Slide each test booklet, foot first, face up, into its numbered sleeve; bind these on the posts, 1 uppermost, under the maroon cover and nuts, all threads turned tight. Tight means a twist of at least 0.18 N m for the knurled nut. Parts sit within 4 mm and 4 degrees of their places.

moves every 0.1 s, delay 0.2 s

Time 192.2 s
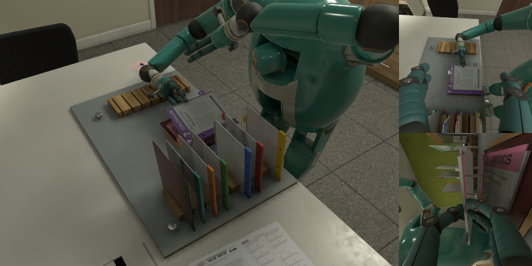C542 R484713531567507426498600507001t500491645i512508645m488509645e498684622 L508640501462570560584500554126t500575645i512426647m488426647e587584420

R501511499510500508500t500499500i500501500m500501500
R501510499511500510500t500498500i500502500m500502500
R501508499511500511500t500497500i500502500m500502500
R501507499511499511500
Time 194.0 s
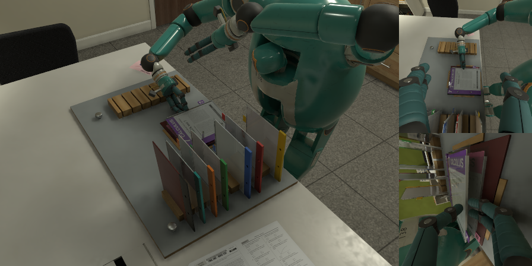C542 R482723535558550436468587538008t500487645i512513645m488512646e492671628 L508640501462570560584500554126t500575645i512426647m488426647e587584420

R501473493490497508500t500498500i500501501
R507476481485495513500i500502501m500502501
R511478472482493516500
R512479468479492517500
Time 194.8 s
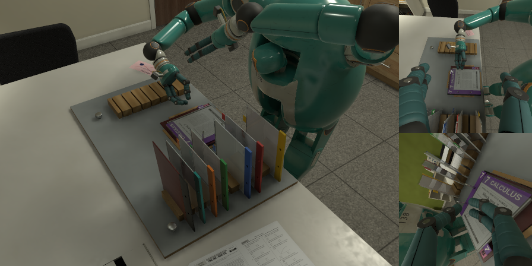C542 R485703523553542426437578499012t500485645i512514646m488514647e494672629 L508640501462570560584500554126t500575645i512426647m488426647e587584420

R517496461481494516500
R519502459481494516500
R520505458482494516500
R520506458482494515500
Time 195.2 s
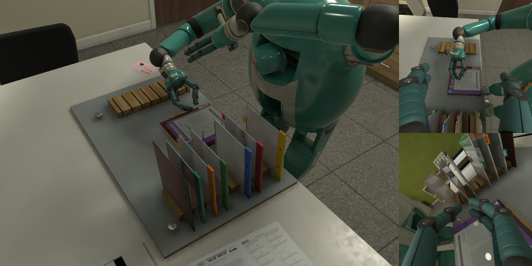C542 R492698506552532421421554471012t500485645i512514646m488514647e495684620 L508640501462570560584500554126t500575645i512426647m488426647e587584420

R519506459483494514500
R517505463484495514500
R512504473488496510500
R508503484493498506500
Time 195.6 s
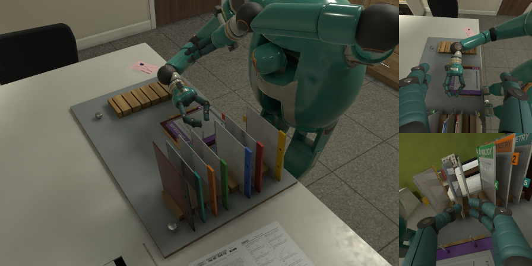C542 R501701487554522418416524451012t500485645i512514646m488514647e498696604 L508640501462570560584500554126t500575645i512426647m488426647e587584420

R504501492497499503500
hold
R500500499500500501500
hold
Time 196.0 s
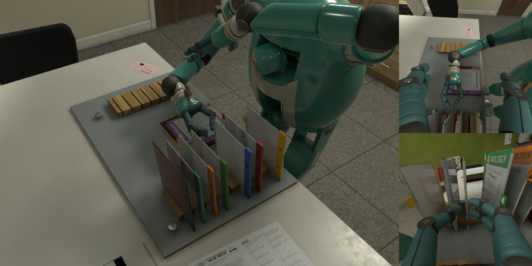C542 R505702479555517418417509445012t500485645i512514646m488514647e500701596 L508640501462570560584500554126t500575645i512426647m488426647e587584420

hold
hold
R501501498
R503501495
R506502490
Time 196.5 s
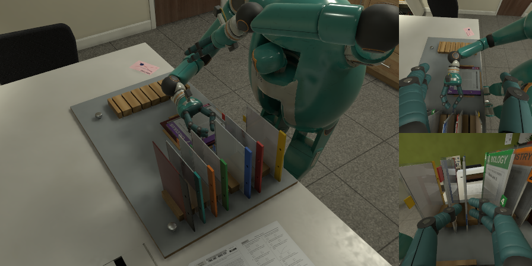C542 R505702478555517418417508445012t500485645i512514646m488514647e500701595 L508640501462570560584500554126t500575645i512426647m488426647e587584420

R509502487500500499500
R510503485
R509502485t500503500i500496500m500496500
R507502489t500504500i500495500m500495500
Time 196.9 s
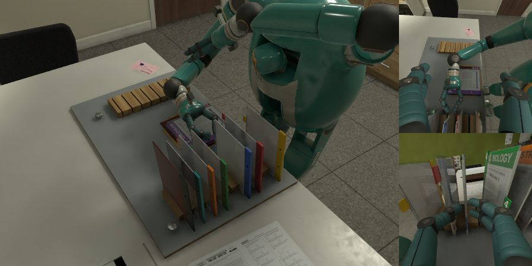C542 R507703475555517418417508445012t500485645i512514646m488514647e500702592 L508640501462570560584500554126t500575645i512426647m488426647e587584420

R505502494i500495500m500495500
R502500497t500504500i500495500m500495500
Rt500499500i500499500m500497500
Rt500510496i500493497m500492497
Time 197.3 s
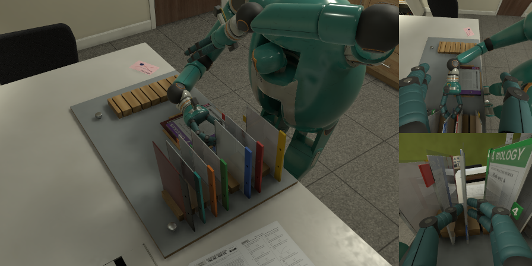C542 R511704470555517418417508445005t500488645i512510647m488510647e501703588 L508640501462570560584500554126t500575645i512426647m488426647e587584420

Rt500520489i500485492m500485492
Rt500528483i500479488m500479488
R499499502t500526484i500480489
R497497505i500480490m500479489
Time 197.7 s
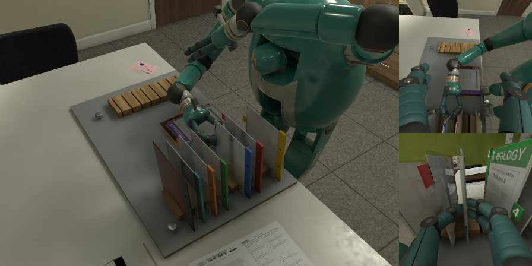C542 R511703469555517418417508445001t500490645i512508646m488508646e501703588 L508640501462570560584500554126t500575645i512426647m488426647e587584420

R493493510
R489488515
R485480520
R482474524
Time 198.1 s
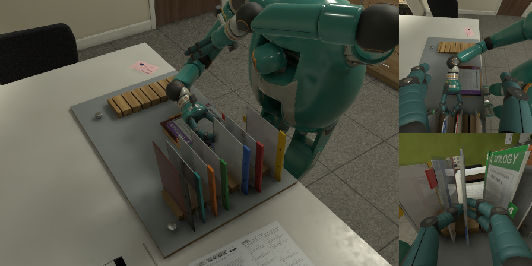C542 R508701472555517418417508446000t500490644i512508646m488508646e500702590 L508640501462570560584500554126t500575645i512426647m488426647e587584420

R480469527
R479467529
R477472531
R475480534i500479488
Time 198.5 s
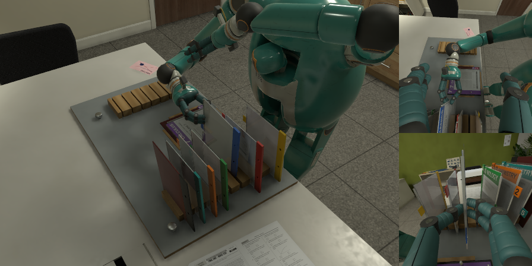C542 R500689483555518418416508446000t500490644i512508646m488507646e496697598 L508640501462570560584500554126t500575645i512426647m488426647e587584420

R473488538
R472493541500499499500
R475496539501499497500
R479497535503500495500
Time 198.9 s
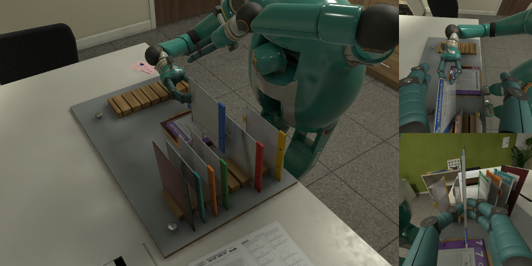C542 R489681500555518418417508446000t500490644i512508646m488507646e493690609 L508640501462570560584500554126t500575645i512426647m488426647e587584420

R485498528506501490500
R492499521510500485500
R497500515513500481500
R501501512514500478500e496486511
